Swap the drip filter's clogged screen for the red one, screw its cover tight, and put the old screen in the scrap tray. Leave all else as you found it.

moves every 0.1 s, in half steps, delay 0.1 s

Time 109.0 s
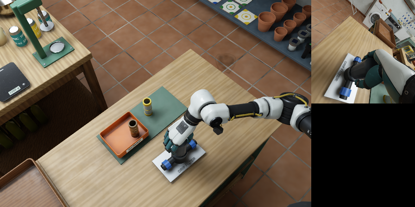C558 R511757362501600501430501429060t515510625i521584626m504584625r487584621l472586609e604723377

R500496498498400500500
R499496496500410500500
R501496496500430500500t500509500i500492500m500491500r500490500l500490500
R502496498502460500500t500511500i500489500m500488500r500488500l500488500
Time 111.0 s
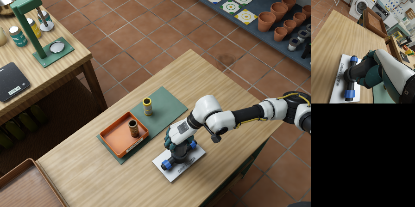C558 R510757361500600499402500479046t515517624i522578625m504579626r487572622l472573609e612724377

R500496498502598500500t503525494
R500496500502598500500t503526494
R500496500502600500500i499484497
R502496500502604498500t502528493i499483497m500487497
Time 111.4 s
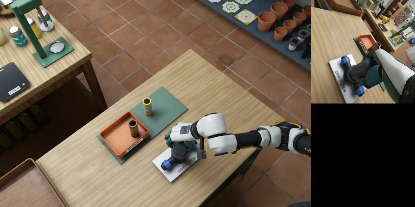C558 R510757361499600499410499543046t517517624i521578625m504579625r487572622l472573609e603747354

R502496500502608498500
R502496500500612498500
R504496499502604498500t500528493
R504496499502586498500t500524494i499485497m501489497
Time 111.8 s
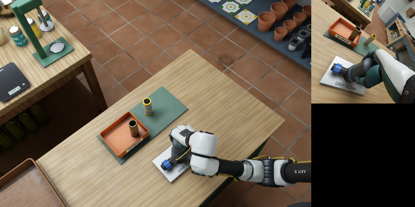C558 R509757361499600499461500592046t517517624i521578625m504579625r487572622l472573609e585754327

R506496497502552498500t500510498i500494499m500495499
R506496497500520498500t500499500i500501500m500501500r500501500l500501500
R506496497500496498500t500497500i500503500m500503500r500503500l500503500
R506496497500488498500t500495500i499504500m500504500r500505500l500505500
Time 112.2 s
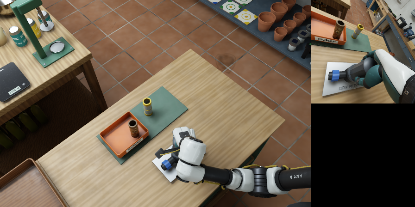C558 R509757361499600500482500598050t518515624i522581626m504581626r487573622l472574609e580752323

R504496497500470500500t498491500i499506500m500507500r500512500l500512500
R502498498500448500500t498494500i500506500m500503500r500510500
R502498500500418500500t498498500i500501500m500499500
R504498499500398500500i500498500m500498500
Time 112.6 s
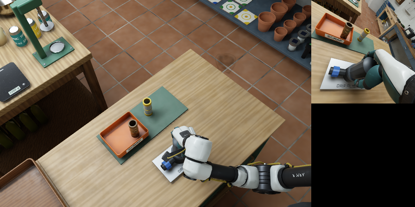C558 R510757361500600500452500588062t516509624i521587626m504585626r487584622l472586609e587754330

R504496499500392500500t499501500i500497500
R503496495500394500500
R503494493498396500500
R503496493498396500500
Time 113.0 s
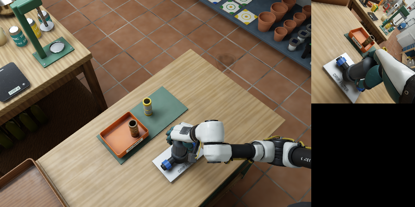C558 R510757362501600501406500534060t515509624i521584626m504584626r487584622l472586609e605744358

R503496493498400500500
R503496495496402501500
R502496498496406501500
R500496500498410500500
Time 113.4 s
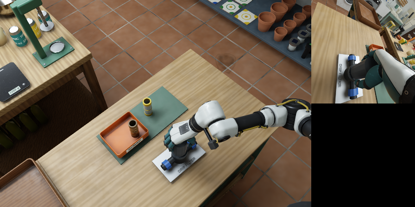C558 R511757361501600501405501468060t515509624i521584626m504585626r487584622l472586609e611722378

R498496498498410502500
R498496498498408500500
R500496500498402500500
R500496498498396500500
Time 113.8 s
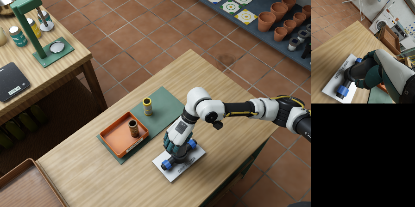C558 R511757362501600500442501418060t515509624i521584626m504584626r487584622l472586609e599725375

R500494498498404500500
R499494496500422500500t500506500i500494500m500494500r500494500l501494500
R502496498502452500500t500512500i500488500m500488500r500488500l501488500
R504498499502478498500t500512500i500488500m500488500r500488500l500489500
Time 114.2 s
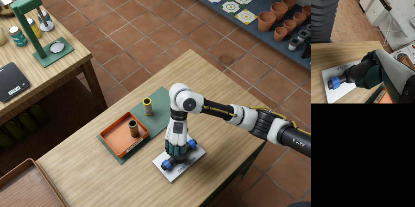C558 R510757362500600500492500400050t516513625i521578626m504578626r487578622l473580609e583728365

Rt500502500i500500499m500501500r500496500l500497500
Rt500515498i500496499m500499499
R502498500t501527494i500489498m501495498
Rt502532491i499484497m501491497
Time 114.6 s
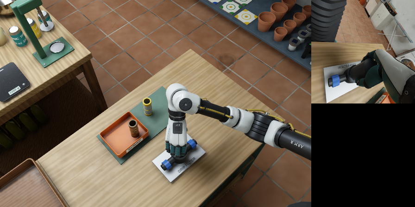C558 R511757362501600500495500400047t515516624i521578625m504579626r487574622l473576609e581728364

Rt502530492
R501496496500514502500t502532491i499480496m500486497r500496500l500496500
R501496494500540502500
R501496496500570500500
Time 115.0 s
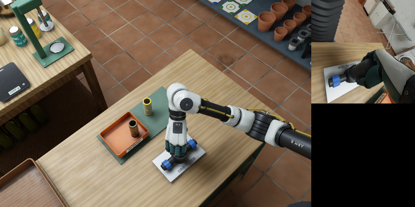C558 R511757362500600500484500401046t516517624i522577625m504578626r487571622l473573609e585728367

R501496496500594500500
R502498498502604500500
R501496496502600502500r501496499
R501496496500594502500
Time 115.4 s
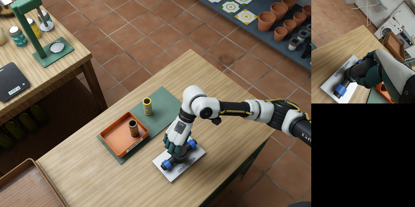C558 R510757361501600500427501431046t515517624i522577625m503579626r487571622l473573609e604723377

R501496496500592502500
R502496498500590500500
R502496498500590500500
R502496498500582500500
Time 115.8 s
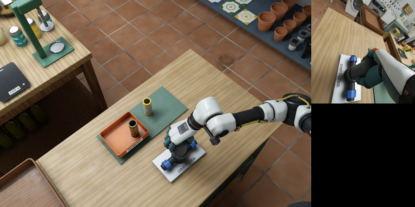C558 R510757361500600499401500485046t515517624i522577625m504579626r488571622l473573609e612726376

R502496498502572500500
R502496500502556500500t505532491r500495499
R504496499502544498500
R504496501502536498500t508532491m500485496
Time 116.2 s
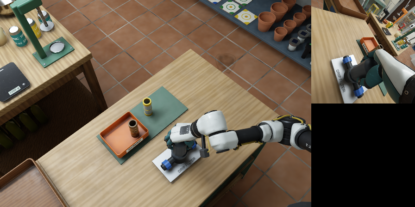C558 R510757361499600499403499524046t512517624i522577625m504580626r487572622l473573609e608740363

R504496501502530498500
R506496501502524498500t510532491
R506496501502518498500t513532491
R504496499500494500500
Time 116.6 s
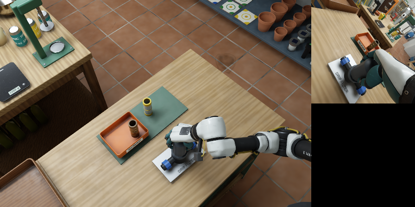C558 R509757360499600499407500537046t508517624i523576625m505581626r487572622l473573609e605745356

Rt516533491
R504496499
hold
Rt515533490i497481496r501496499
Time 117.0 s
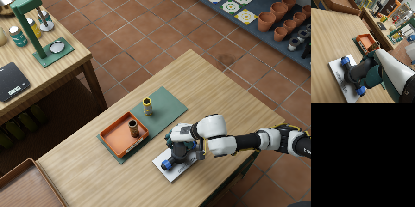C558 R510757361499600498405499531046t511517624i523576625m505580626r487571622l473573609e606743359

Rt509519497i498490498m499491498r500498499
Rt501502500i500499500m500499500r500499500
Rt500498500i500502500m500502500r500502500l500502500
Rt501496500i500504500m500504500r500504500l500505500
Rt502492500i500506500m500506500r501510500l500509500
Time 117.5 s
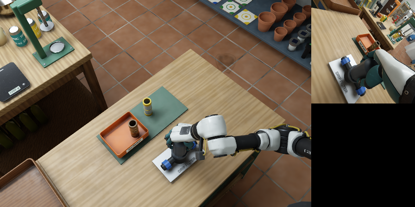C558 R510757360499600498405499532050t510515624i523579626m505582626r486573622l473574610e606744359

Rt503494500i498506500m499505499r501512500
Rt503498500i498503500m499501499r501508500l500506500
Ri498499500m499496500r500502500l500504500
R500492498500494500500t502490500i499510500m500508500r500511500l500511498
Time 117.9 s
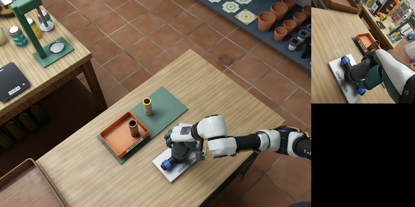C558 R510757361499600498406500533061t514509624i522584626m504587625r487584622l472583610e606744359

R500482498500480500500t501484500i500515500m500514500r500514500l500514496
R500474498500466500500r500513499
R500470498500460500500l500506498
R502470498500458500500t500499500l500503499
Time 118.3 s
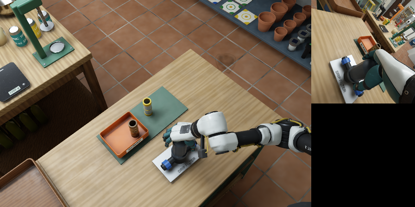C558 R510754361499600498402500518089t515495624i521598626m504599625r487598622l472597606e608735369

R501470496500458500500r500501500
R499470496500460500500
R497470496500460500500
R498468498498460500500
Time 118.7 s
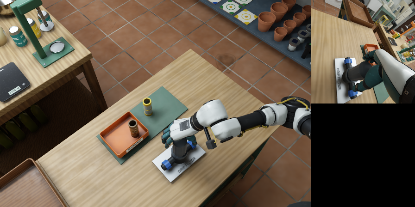C558 R510749361500600499400500490090t515494624i521599626m504599625r487600621l472599605e610720380

R500468498498460500500
R500470498500460500500
R500472498500460500500
R497470496500458500500
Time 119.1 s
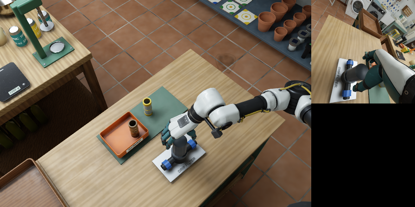C558 R510744361500600499407500463090t515494624i521599626m504599625r487600621l472599605e609710384

R498470498500458500500
R499470496500460500500
R503470495500460500500
R505470495500460500500
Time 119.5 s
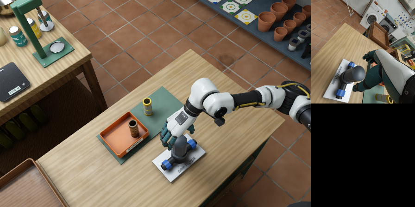C558 R510738361501600499421500439090t515494624i521599626m504599625r487600621l472599605e603712383

R507472495500458500500
R511474494500458500500
R517476491500460500500
R521478490500460500500
